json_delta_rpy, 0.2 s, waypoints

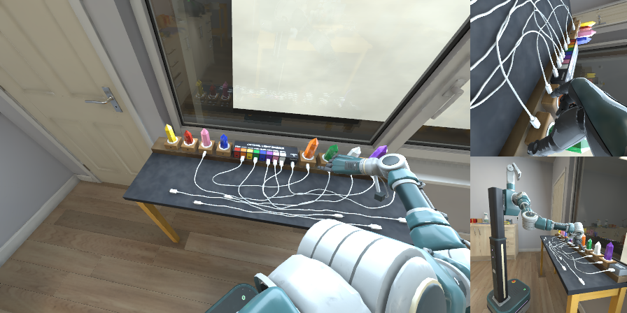R 247 -672 90, 42 -42 -80, 70 71 0, 60, tips 18 -3 125, 14 101 125, 6 44 74, -9 40 66, -21 39 59. Base. Head -35 48. Camera 114 -52 695, 55 -38 -75, -57 -82 0

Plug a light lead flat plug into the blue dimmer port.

{"arm": {"position": {"x": -6.6, "y": 3.1, "z": 6.2}, "rotation": {"roll": -0.3, "pitch": -0.1, "yaw": -0.1}, "grip": 0.73, "thumb": {"thumb_x": -2.4, "thumb_y": -7.4, "thumb_z": -1.5}, "index": {"index_x": 1.8, "index_y": 3.7, "index_z": -1.3}, "middle": {"middle_x": 0.0, "middle_y": 0.0, "middle_z": -0.9}, "ring": {"ring_x": 0.0, "ring_y": 0.0, "ring_z": 0.1}, "little": {"little_x": 0.6, "little_y": 0.2, "little_z": -0.9}}, "base": {"forward": 0.2, "left": -0.2, "turn_left": 0.0}}
